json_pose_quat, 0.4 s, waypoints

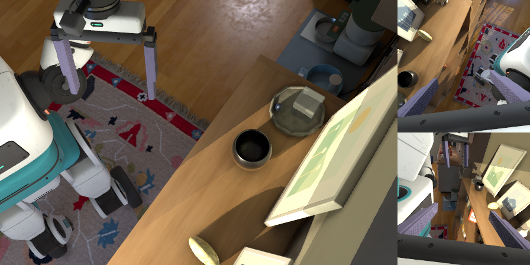R 311 -53 1347, -9 90 -43, 99 12 5, 128. L 205 313 1336, 24 -23 -94, -62 -78 4, 128. Camera 598 267 2017, -32 17 -93, 55 83 -4
{"right": {"position": [0.311, -0.053, 1.347], "rotation": [0.386, -0.549, -0.642, -0.371], "gripper": 0.128}, "left": {"position": [0.205, 0.313, 1.336], "rotation": [0.072, 0.932, -0.320, 0.155], "gripper": 0.128}}

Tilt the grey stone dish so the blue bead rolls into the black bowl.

{"left": {"position": [0.209, 0.323, 1.332], "rotation": [0.066, 0.937, -0.305, 0.159], "gripper": 0.088}}
